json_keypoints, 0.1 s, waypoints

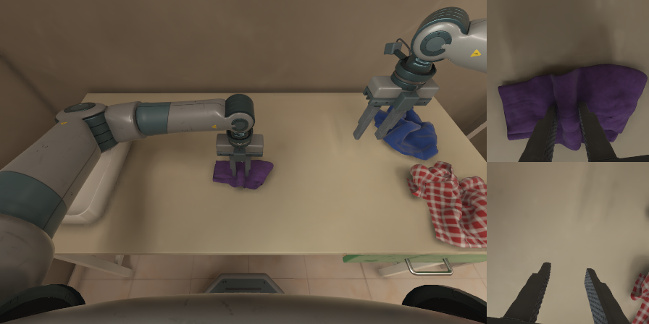R 529 -349 984, 0 0 -100, 0 -100 0, 50. L 507 9 820, 0 0 -100, -2 -100 0, 31. Base. Head 0 55. Camera 127 -2 1423, 57 0 -82, 0 -100 0
{"right": {"points": [528.7, -349.5, 1104.2, 528.9, -314.4, 984.3, 528.8, -384.4, 984.2]}, "left": {"points": [506.9, 8.7, 940.4, 506.6, -16.7, 820.4, 507.8, 34.1, 820.4]}, "base": [0.0, 0.0, 0.000], "head": [0.001, 0.959]}

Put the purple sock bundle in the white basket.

{"right": {"points": [529.2, -350.0, 1104.2, 529.5, -314.9, 984.3, 529.3, -384.9, 984.2]}, "left": {"points": [506.7, 9.0, 936.5, 506.5, -12.7, 816.5, 507.4, 31.0, 816.6]}, "base": [-0.8, 0.1, 0.000], "head": [0.004, 0.958]}
